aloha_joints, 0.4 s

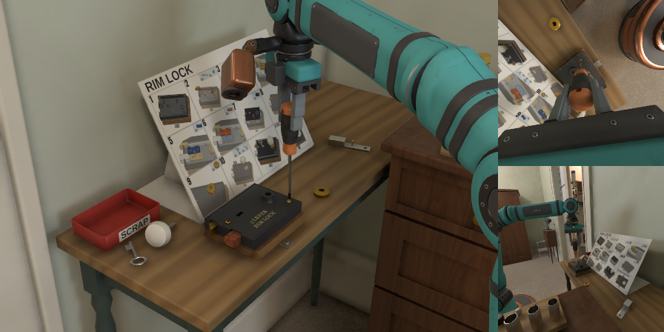R joints -1 6 81 0 93 -94, 716 16 230, -1 0 -100, -99 -10 1, 31. Base. Camera -200 497 725, 79 -35 -50, -40 -92 1
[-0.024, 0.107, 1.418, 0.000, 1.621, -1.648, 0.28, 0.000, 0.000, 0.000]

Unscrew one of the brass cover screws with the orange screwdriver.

[-0.018, 0.109, 1.416, 0.005, 1.610, -0.618, 0.21, 0.000, 0.000, 0.000]
